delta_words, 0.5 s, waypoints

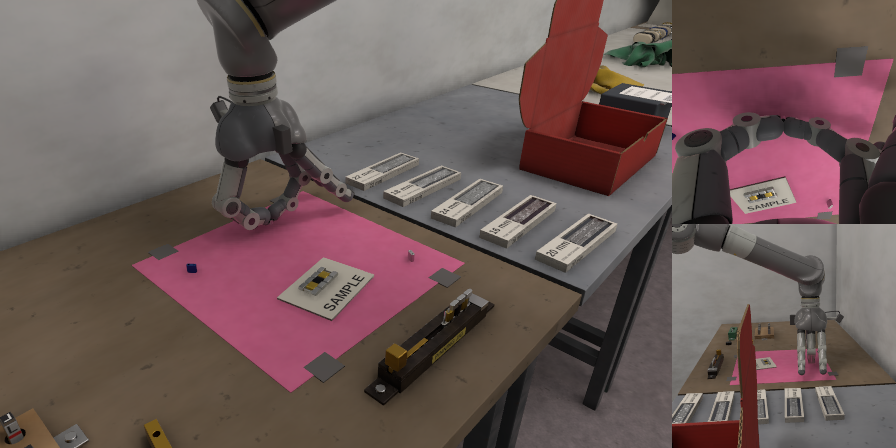R -94 362 655, 4 100 4, 77 -6 64, 0, tips 0 -12 158, 30 120 161, 0 9 160, -30 118 163. Base. Camera 379, 0 49 87, 100 0 0

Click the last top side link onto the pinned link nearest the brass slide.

R up 30 tipaway 0t500506496i500491507m500490494r500499501 B500500500
